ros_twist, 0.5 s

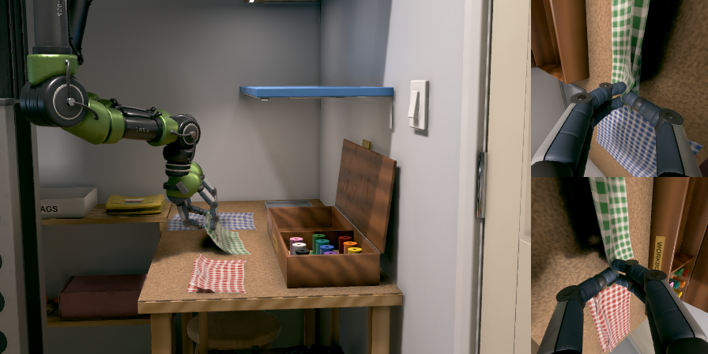R 371 7 72, 58 0 -82, 82 1 58, 0, tips 0 -12 143, 12 -2 145, -12 -1 144. L 370 198 71, 58 0 -82, -82 -1 -58, 0, tips 0 13 143, 12 1 145, -12 1 144. Base. Camera 383 -1587 410, 7 99 -14, 100 -8 -1

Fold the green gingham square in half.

right_twist: {linear: {x: -0.052, y: 0.001, z: -0.061}, angular: {x: 0.00, y: 0.21, z: 0.00}}
right_gripper: {position: 0.000}
right_thumb: {thumb_x: 0.000, thumb_y: 0.000, thumb_z: 0.000}
right_index: {index_x: 0.000, index_y: 0.000, index_z: 0.000}
right_middle: {middle_x: 0.000, middle_y: 0.000, middle_z: 0.000}
left_twist: {linear: {x: -0.051, y: 0.000, z: -0.060}, angular: {x: 0.00, y: 0.22, z: 0.00}}
left_gripper: {position: 0.000}
left_thumb: {thumb_x: 0.000, thumb_y: 0.000, thumb_z: 0.000}
left_index: {index_x: 0.000, index_y: 0.000, index_z: 0.000}
left_middle: {middle_x: 0.000, middle_y: 0.000, middle_z: 0.000}
cmd_vel: {linear: {x: 0.000, y: 0.000}, angular: {z: 0.000}}
